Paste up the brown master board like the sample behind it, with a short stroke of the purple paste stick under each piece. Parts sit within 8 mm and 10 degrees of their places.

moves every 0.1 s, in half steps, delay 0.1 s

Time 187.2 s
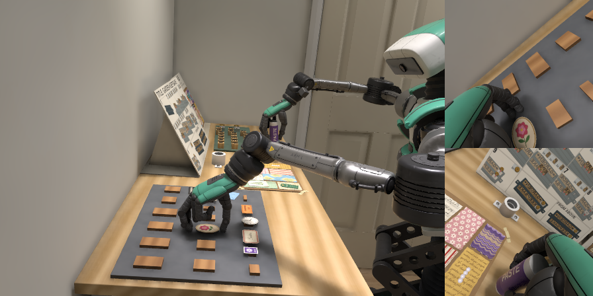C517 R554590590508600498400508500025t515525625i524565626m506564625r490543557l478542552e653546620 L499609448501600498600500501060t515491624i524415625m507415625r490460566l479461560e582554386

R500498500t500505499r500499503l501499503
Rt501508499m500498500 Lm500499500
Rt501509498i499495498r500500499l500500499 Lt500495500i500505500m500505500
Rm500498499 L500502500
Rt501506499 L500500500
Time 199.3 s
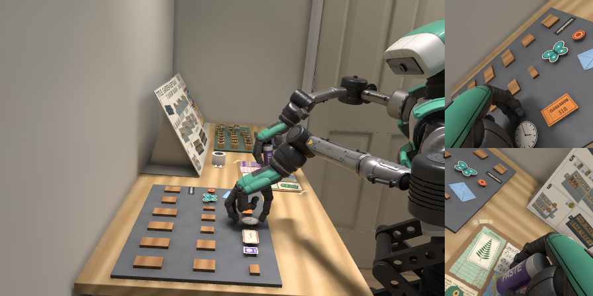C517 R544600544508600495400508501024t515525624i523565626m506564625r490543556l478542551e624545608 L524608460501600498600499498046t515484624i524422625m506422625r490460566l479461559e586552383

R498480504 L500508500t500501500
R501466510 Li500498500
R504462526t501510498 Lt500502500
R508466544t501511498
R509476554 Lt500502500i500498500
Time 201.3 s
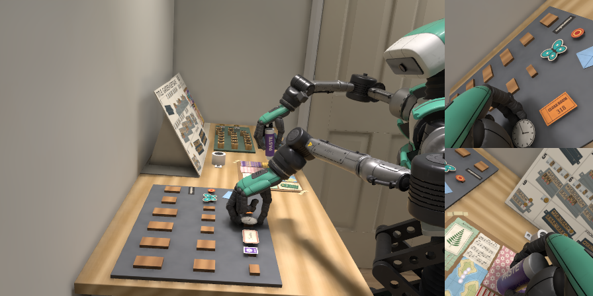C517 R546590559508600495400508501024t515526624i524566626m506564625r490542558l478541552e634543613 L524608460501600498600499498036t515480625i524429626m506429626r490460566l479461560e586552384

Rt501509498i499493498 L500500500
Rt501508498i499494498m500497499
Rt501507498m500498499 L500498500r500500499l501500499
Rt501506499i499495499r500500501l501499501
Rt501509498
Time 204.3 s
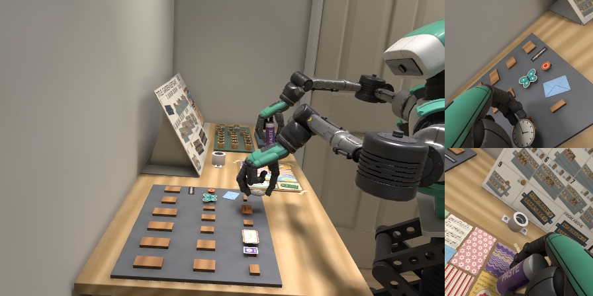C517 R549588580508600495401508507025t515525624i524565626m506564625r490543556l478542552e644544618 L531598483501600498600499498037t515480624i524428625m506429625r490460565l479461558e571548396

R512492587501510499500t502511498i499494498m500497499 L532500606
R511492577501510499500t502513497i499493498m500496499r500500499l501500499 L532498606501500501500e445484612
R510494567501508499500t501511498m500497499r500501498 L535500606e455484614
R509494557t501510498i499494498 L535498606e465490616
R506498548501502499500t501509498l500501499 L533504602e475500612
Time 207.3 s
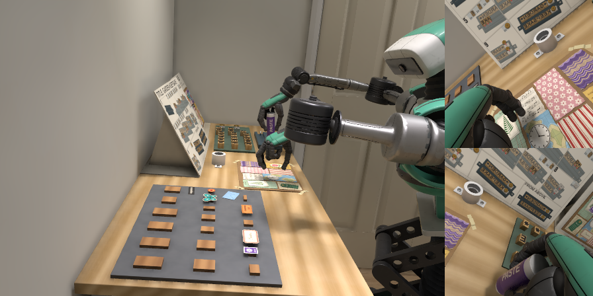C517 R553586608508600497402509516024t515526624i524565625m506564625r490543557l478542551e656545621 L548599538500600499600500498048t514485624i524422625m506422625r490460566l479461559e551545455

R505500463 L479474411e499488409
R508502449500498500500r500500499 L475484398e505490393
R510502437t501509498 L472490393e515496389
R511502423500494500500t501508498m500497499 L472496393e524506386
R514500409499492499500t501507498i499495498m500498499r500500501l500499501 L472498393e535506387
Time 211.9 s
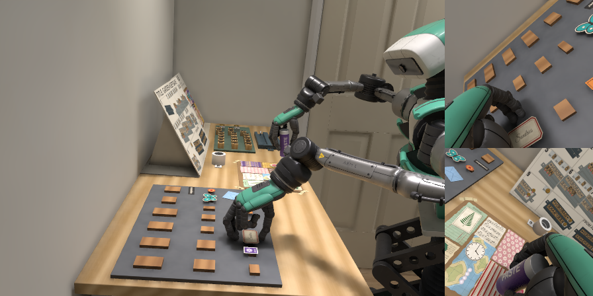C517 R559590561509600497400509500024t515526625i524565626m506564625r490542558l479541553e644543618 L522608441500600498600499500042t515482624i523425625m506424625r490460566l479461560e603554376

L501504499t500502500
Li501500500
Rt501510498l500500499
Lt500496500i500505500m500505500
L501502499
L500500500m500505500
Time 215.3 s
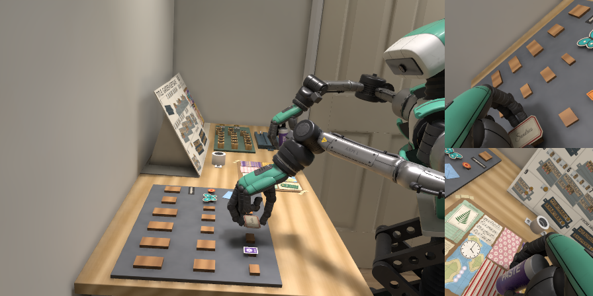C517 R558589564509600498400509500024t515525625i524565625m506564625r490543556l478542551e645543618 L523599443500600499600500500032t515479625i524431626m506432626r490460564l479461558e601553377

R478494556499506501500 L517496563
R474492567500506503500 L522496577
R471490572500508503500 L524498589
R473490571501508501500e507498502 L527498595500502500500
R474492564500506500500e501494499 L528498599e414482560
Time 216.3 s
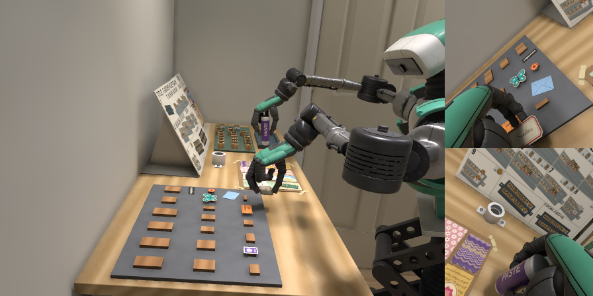C517 R545586595507600497401508510024t515525625i524565625m506564625r490543556l478542551e647544619 L537599491501600498600499498032t515479625i524431626m506432626r490460564l479461558e561547409

R495496513 L539498597e450488602
L541498595503504500500e463488604
L542498594e472490609
L544500593e479498611
L542500591500502500500e488498608
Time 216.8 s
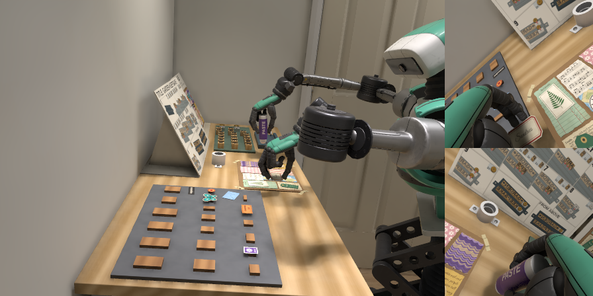C517 R544586597507600497401507510024t515525625i524565625m506564625r490543556l478542551e647544618 L548599517501600498600499496032t515479625i524431626m506432626r490460564l479461558e551545438

L540504585e497500600
L537508577e503502589
L534512567
L530516559
L522520548
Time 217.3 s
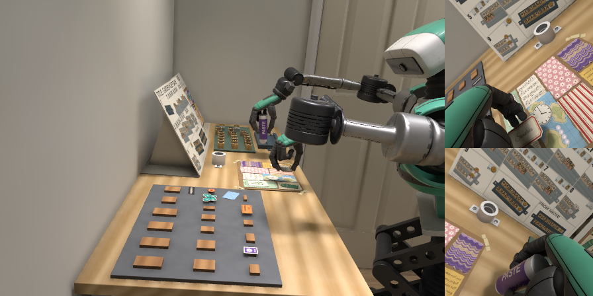C517 R544586597507600497401507510024t515525625i524565625m506564625r490543556l478542551e647544618 L557600537501600498600499495032t515479625i524431626m506432626r490460564l479461558e551545458

L517526533
L511530517
L504528507
L501520501
L500514500
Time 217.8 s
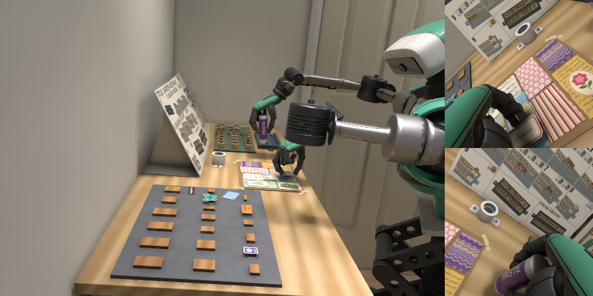C517 R544586597507600497401507510024t515525625i524565625m506564625r490543556l478542551e647544618 L561608545501600498600499495032t515479625i524431626m506432626r490460564l479461558e553550467

L500506500
hold
hold
Lm500500499
L500498500t500501500m500501500
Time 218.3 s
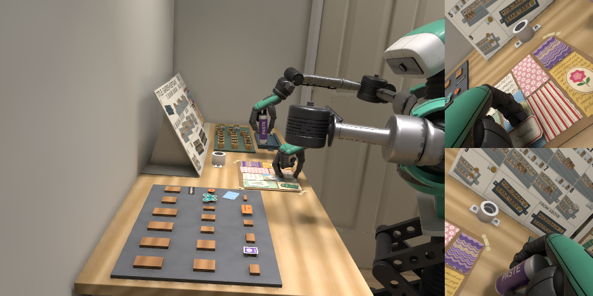C517 R544586597507600497401507510024t515525625i524565625m506564625r490543556l478542551e647544618 L561609545501600498600499495032t515479625i524431626m506432626r490460564l479461558e553550467

L500496500i500499500m500499500
L501494499t500502500i500498500m500498500
L501488499t500503500i500497500m500497500
L500482500t500504500i500494500m500493500
L499472499t500502500r500500501l500500501e500480497
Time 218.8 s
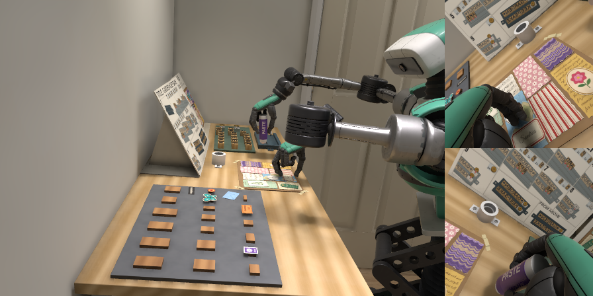C517 R544586597507600497401507510024t515525625i524565625m506564625r490543556l478542551e647544618 L561607545501600498600499495037t515481625i524429626m506429625r490460564l479461558e553550467

L495464494
L481460482
L466462469r500500501
L450468454500498500500
L438476443
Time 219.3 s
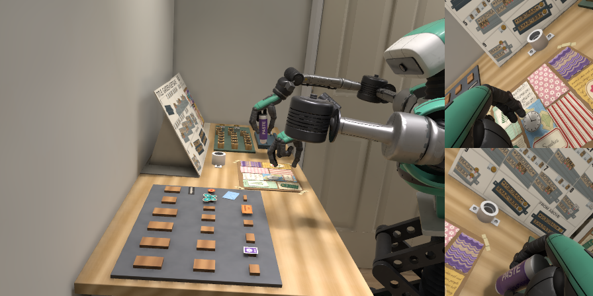C517 R544586597507600497401507510024t515525625i524565625m506564625r490543556l478542551e647544618 L554597539501600498600499496044t515483625i524424626m506424625r490460566l479461559e551545458

L428484436500498500500e494490416
L424492431500496500500e500492419
L423496430e504500418
L424498431500496500500e508504422
L424498431499496501500e510506428
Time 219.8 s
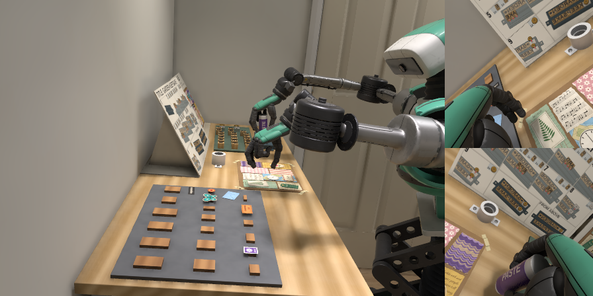C517 R544586597507600497401507510024t515525625i524565625m506564625r490543556l478542551e647544618 L534595521501600499600499498044t515483625i524424626m506424625r490460566l479461559e551544436

L423498430499496501500e514502433
L423500430500496500500
L422498433500496500500
L427502434500496500500
L431502439
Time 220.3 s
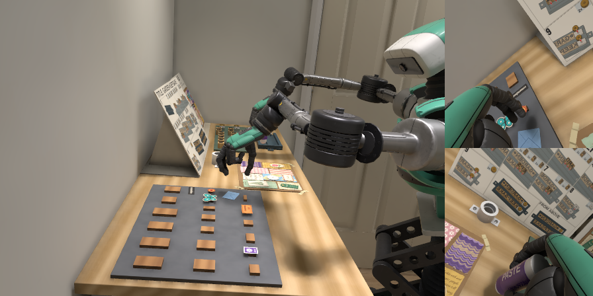C517 R544586597507600497401507510024t515525625i524565625m506564625r490543556l478542551e647544618 L513596503501600498600499502044t515483625i524424626m506424625r490460566l479461559e556546420

L439506445
L447508454
L459510464e509498481
L470512473e505500490
L484514485e502506496
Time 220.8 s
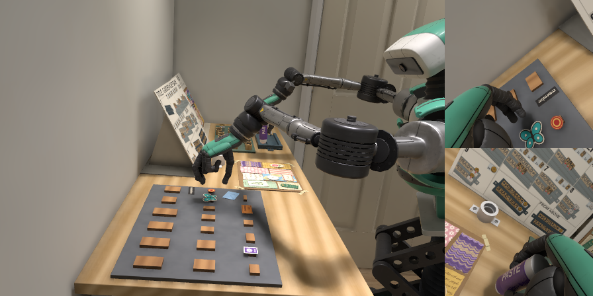C517 R544586597507600497401507510024t515525625i524565625m506564625r490543556l478542551e647544618 L500598491501600498600499502044t515483625i524424626m506424625r490460566l479461559e558547413

L495516494e502506496
R497498494
R495500486
R493502474
R489502461
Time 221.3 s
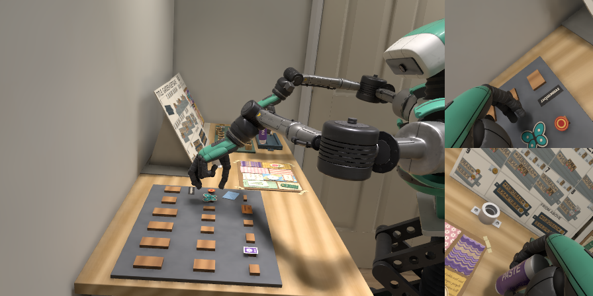C517 R543586594507600497401507510024t515525625i524565625m506564625r490543556l478542551e645544618 L499600490500600498600500502044t515483625i524424626m506424625r490460566l479461559e559548413

R485502448500498500500
R480504437499494501500
R477506427499492501500
R477508421500492500500e453492478
R477510424500494500500e454490477
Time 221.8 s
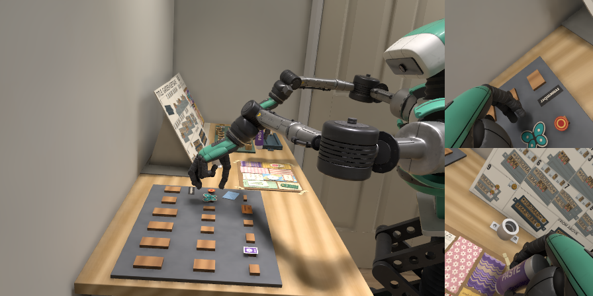C517 R538588577507600497400507505024t515525625i524565625m506564625r490543556l478542551e635543614 L499600490500600498600500502044t515483625i524424626m506424625r490460566l479461559e559548413

R479512430500494500500
R483516440
R485518451500496500500
R489522464
R493524474
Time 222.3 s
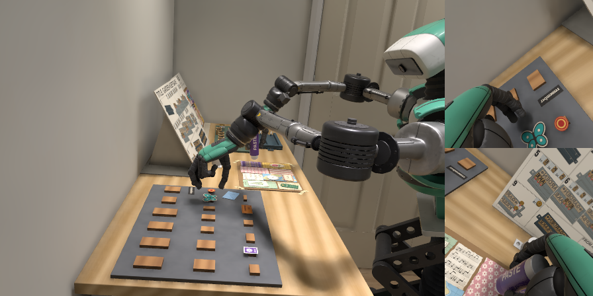C517 R533593562508600498400508501024t515525625i524565625m506564625r490543556l478542551e626543609 L499600490500600498600500502044t515483625i524424626m506424625r490460566l479461559e558548413

R496524487499500501500
R500522497
R501518501
R500512500
R500510500
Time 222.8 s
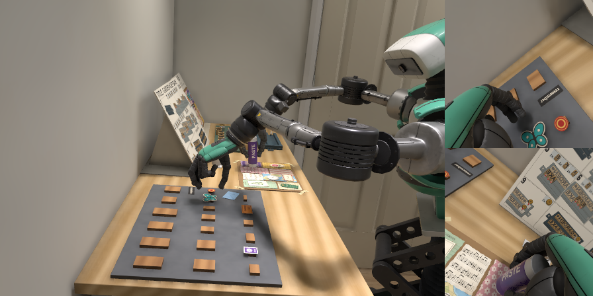C517 R532598560507600497400507501024t515525625i524565625m506564625r490543556l478542551e625546608 L499600490500600498600500502044t515483625i524424626m506424625r490460566l479461559e558548413

R500508500
hold
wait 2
R501502499
hold
R501502499
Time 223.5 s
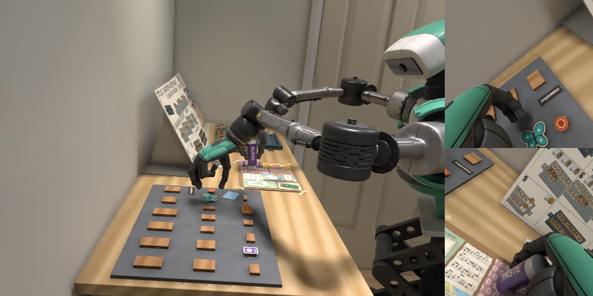C517 R532600560507600497400507501024t515525625i524565625m506564625r490543556l478542551e625546608 L499600490500600498600500502044t515483625i524424626m506424625r490460566l479461559e558548413

hold
hold
R493502501 L500506500t500498500i500501500m500501500
R484502501 L500512500
R482500501 L499522501500498500500t500499500
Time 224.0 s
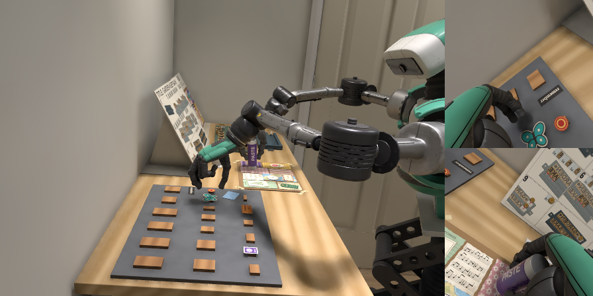C517 R531600560507600497400507501024t515525625i524565625m506564625r490543556l478542551e624547607 L499601490500600498600500502042t515482625i524425626m506424625r490460566l479461559e558548413

R482500501 L499530501
R480500499 L499530501
R482500501 L500526500
R487494501 L500518500
R496486501 L500512500
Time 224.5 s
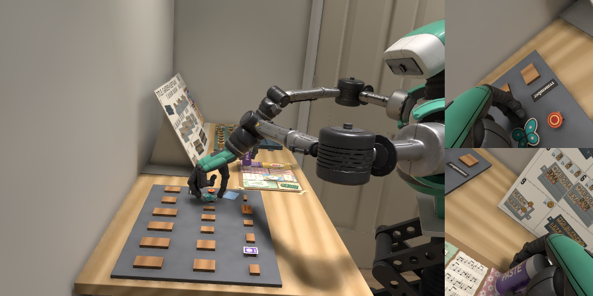C517 R527600560508600497400508501024t515525625i524565625m506564625r490543556l478542551e621547605 L499608490501600498600500503041t515481625i524425626m506425625r490460566l479461559e558551413

R501472507
R505462517 L501504499
R507464537
R509470551
R509478554
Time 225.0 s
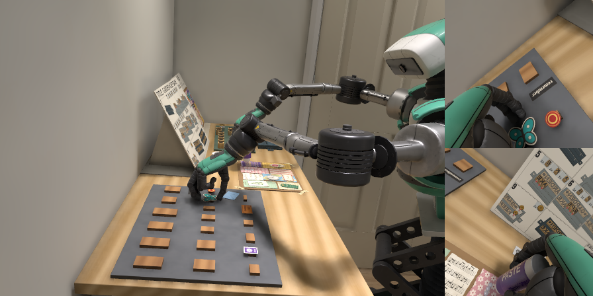C517 R527593564507600497400507501024t515525625i524565625m506564625r490543556l478542551e623545607 L499609490500600499600500503041t515481625i524425626m506425625r490460566l479461559e558551413

R506486546
R506492533
R503494521
hold
hold
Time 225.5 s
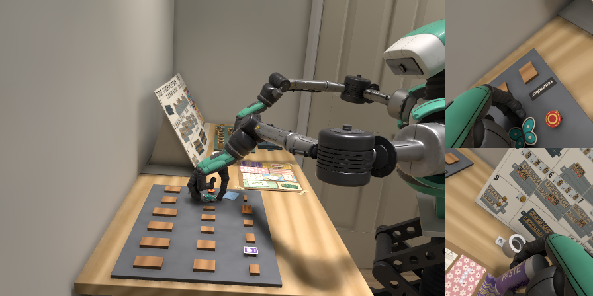C517 R529590575507600497400507501024t515525625i524565625m506564625r490543556l478542551e628544610 L499609490500600499600500503041t515481624i524425626m506425625r490460566l479461559e558551413

hold
L500502500t500495500i500506500m500505500
hold
L501500499i500506500m500505500
Lt501494500i500505500m500505500
Lt500494500m500504500
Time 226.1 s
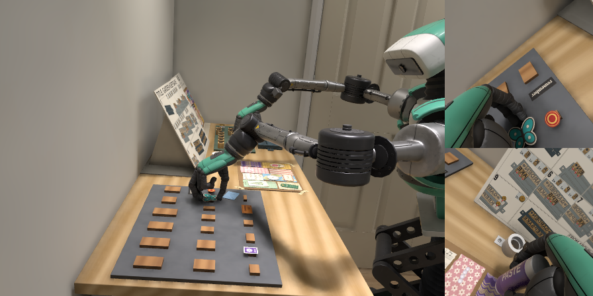C517 R529590575507600497400507501024t515525625i524565625m506564625r490543556l478542551e628544610 L499609490501600498600499503033t515479625i524431626m506430625r490460566l479461559e558551413

Lt500494500m500503500
Lt500497499i500503499
Lr500500499l500500499
hold
L500498500i500501500
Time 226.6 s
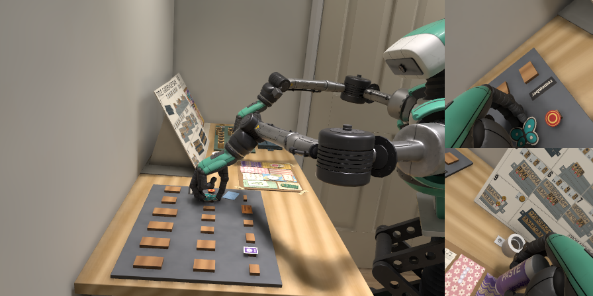C517 R529590575507600497400507501024t515525625i524565625m506564625r490543556l478542551e628544610 L499609490501600498600499503028t515477625i524435625m506433626r490460566l479461559e558551413

L500498500
Lm500501499
hold
L500498500
L500496500
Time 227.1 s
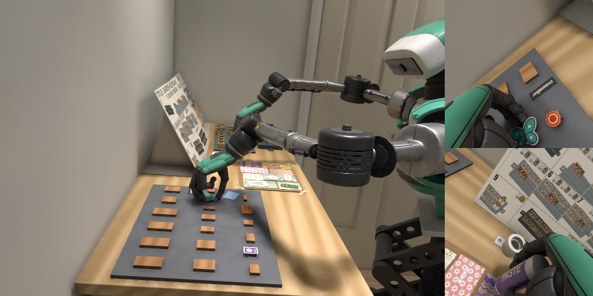C517 R529590575507600497400507501024t515525625i524565625m506564625r490543556l478542551e628544610 L499609490500600498600500503028t515477624i524434626m506433625r491460565l479461558e558551413

L500492500
L501486499
L501480499
L501474501
L501472501
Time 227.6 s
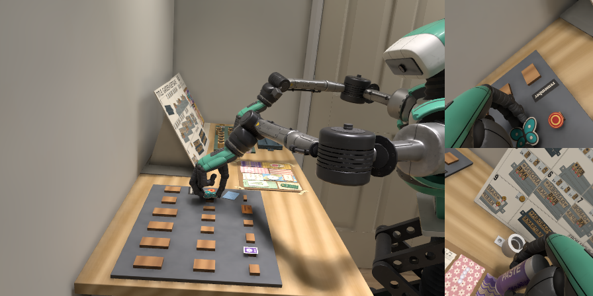C517 R529590575507600497400507501024t515525625i524565625m506564625r490543556l478542551e628544610 L499605490500600498600500503028t515477624i524434626m506433625r491460565l479461558e558550413

L501478499
L501486499
L500492500
hold
hold
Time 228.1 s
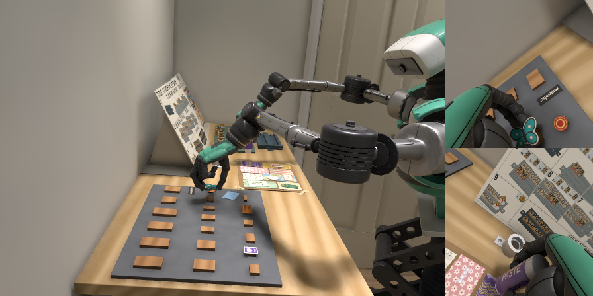C517 R529590575507600497400507501024t515525625i524565625m506564625r490543556l478542551e628544610 L499601490500600498600500503028t515477624i524434626m506433625r491460565l479461558e558549413

hold
R501498507 L503494503e500490503
R504498516 L504490507
R504496529 L509490519
R504496543500502500500 L518494532
R504494558500506500500 L523494546500498500500
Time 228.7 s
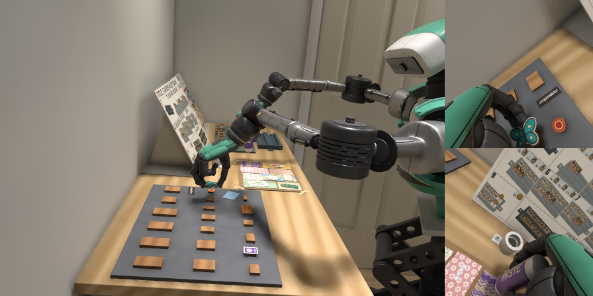C517 R529589579507600497400507501024t515525625i524565625m506564625r490543556l478542551e630545611 L500600493500600499600500503028t515477624i524434626m506433625r491460565l479461558e557548416

R507496570501510499500 L528494558500496500500
R507494585501516499500 L534496570500494500500
R507492594501520501500 L539496581500492500500e477490575
R508492598501522501500e521494511 L543498588500490500500e479488584
R508492598501520499500e517492506 L545498591500488500500e483494591
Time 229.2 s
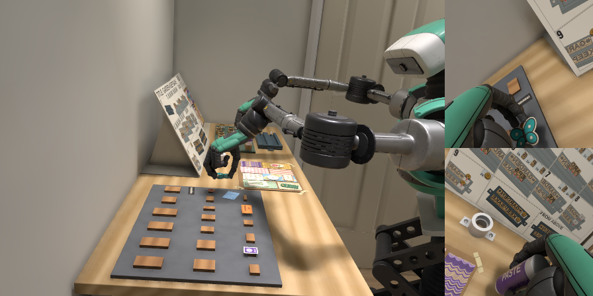C517 R531588601507600497401507514024t515525625i524565625m506564625r490543556l478542551e636545614 L509599511501600499600499508028t515477624i524434626m506433625r491460565l479461558e552546433

R507490591501518499500 L545498591500488500500e490496596
R506494581501514499500 L545500591500488500500
R505494568501510501500 L545500591500488500500
R506496557501506501500 L544502590500488500500
R505496547 L540504583501490501500
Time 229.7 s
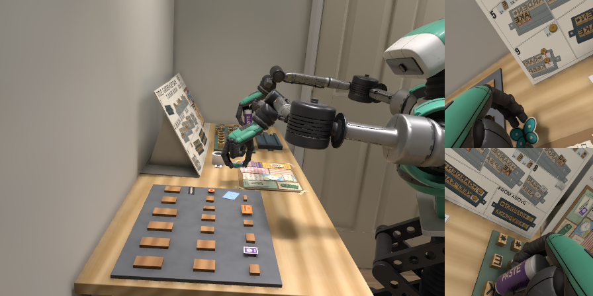C517 R533587623507600496404508527024t515525625i524565625m506564625r490543556l478542551e637544615 L521599536501600498598499520028t515477624i524434626m506433625r491460565l479461558e551547459

R504496537 L536508575501492501500e520502584
R503496524 L532512565500494500500e522504572
R502496514 L527514556500496500500e523506563
R501498507 L522522545
L517526533
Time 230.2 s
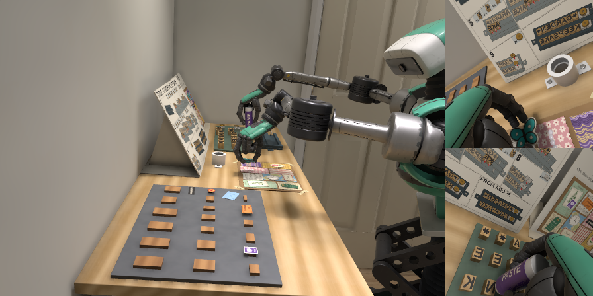C517 R534586631507600496404507528024t515525625i524565625m506564625r490543556l478542551e637545615 L530602555501600498597499526028t515477624i524434626m506433625r491460565l479461558e557548478

L509528519501500501500
L504526507
L501520501
L501514499
Rt502509498i498494499m500496498
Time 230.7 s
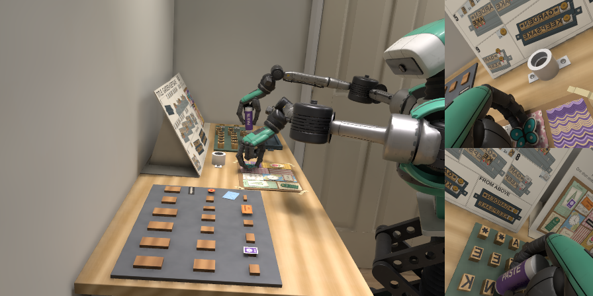C517 R534586631507600497404507528024t515525625i524565625m506564625r490543556l478542551e637545615 L531609558501600498597500526028t515477624i524434626m506433625r491460565l479461558e558552480

hold
hold
hold
hold
hold
hold
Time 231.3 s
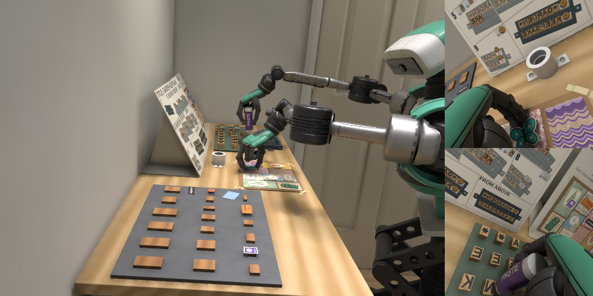C517 R534586631507600497404507528024t516525625i523565626m506563624r490543556l478542551e637545615 L531609558501600498597500526028t515477624i524434626m506433625r491460565l479461558e558552480

L500498500t500499500i500501500
L500496500t500499500i500501500m500501500
L501494499t500501500i500499500m500499500
Rt500509498m500498499 L501494499t500502500i500498500m500498500
L500490500t500503500i500497500m500497500
L500482500t500503500i500496500m500496500
L502470496t500503500i500492500m500494500l500500501
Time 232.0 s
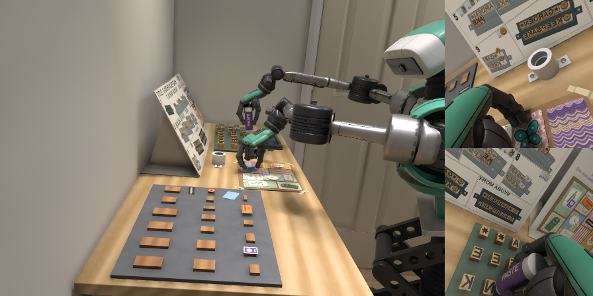C517 R534586631507600497404507528025t516525625i523565626m507564625r490543556l478542551e637545615 L531608558501600498597500526033t515480624i524432626m506431625r491460565l479461558e558551480

R500498497t500510498i500494498m500497499 L502460490t500501500i500494500r500500501
R500498492 L498456472
R501498483 L495460450e481472452
R501498469 L495468426500502500500
R503498456t501511498m500496499 L493476409499504499500
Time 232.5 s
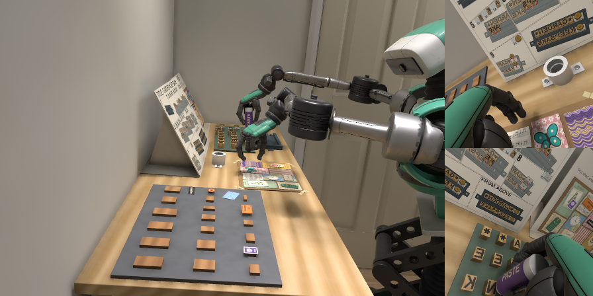C517 R534586629507600497404507528024t515525625i524565625m507564625r490543556l478542551e638544615 L531597551500600499597500526041t514481624i524425626m506425625r491460566l479461559e554545470

R506500441 L492486399499506499500
R505500428500498500500 L494492395500506500500
R505502414499494499500t501510498 L494496392500506500500e494492389
R506502403499492499500t501509498m500497499 L492498391499508499500
R506500394500490500500t501508498 L492500393499508499500
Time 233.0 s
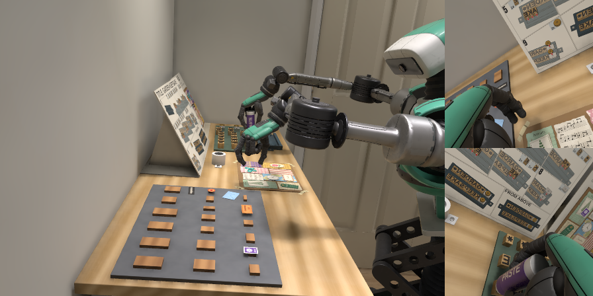C517 R534587612507600497404507526024t515526625i524565626m507564625r490543556l478542551e639544616 L529595526500600499598500521041t514481624i524425626m506425625r491460566l479461559e550544446

R508502390500488500500t501507498i499495499l501500501 L492500393499508499500
R508502390500488500500r500500501 L492500393499510499500
R506502391499488499500t502509498e479490489 L492500393499510499500
R506500391499486499500t502512498i498493499m500496499e472486485 L492500393499508499500e552506393
R507500388500486500500t502513497i498493498m500495498r500500499 L494500392499508499500e563504400
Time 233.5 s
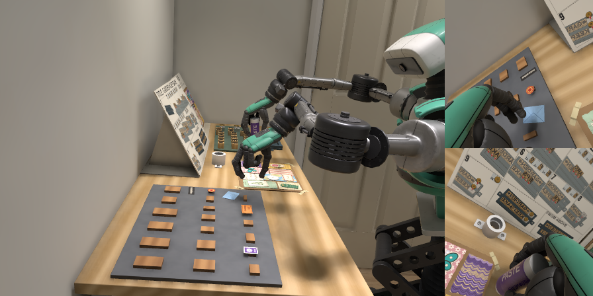C517 R536587584507600498402507516025t515525624i524565626m507564625r490543557l478542552e636543614 L527595497500600499599500512041t514481624i524425626m506425625r491460566l479461559e557546415

R508500390500488500500t501513497i499492498l500500499 L494500395499508499500
R508502393499488499500t501510498i499493498m500496499 L494500395500508500500
R506504400499490499500t501509498 L492500393500508500500
R506506405499492501500i499494498m499497499 L494500392499508499500
R505506414499492501500t500508499 L494500395499508499500
